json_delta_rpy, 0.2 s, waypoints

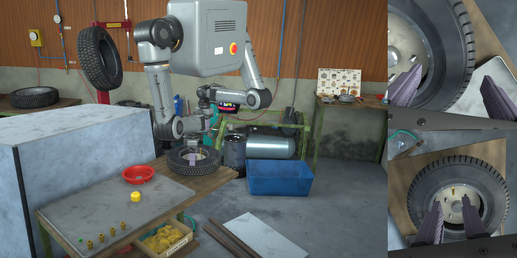R 219 -263 241, 0 0 -100, -100 5 0, 30. L 151 -87 139, 1 0 -100, -61 79 -1, 92. Base. Camera -775 984 837, 61 -71 -35, -76 -65 -1

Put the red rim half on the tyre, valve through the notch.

{"right": {"position": {"x": 0.1, "y": 0.5, "z": 0.2}}, "left": {"position": {"x": 21.1, "y": 21.2, "z": 7.5}, "rotation": {"roll": 0.5, "pitch": -0.5, "yaw": -14.1}, "grip": 0.55}}
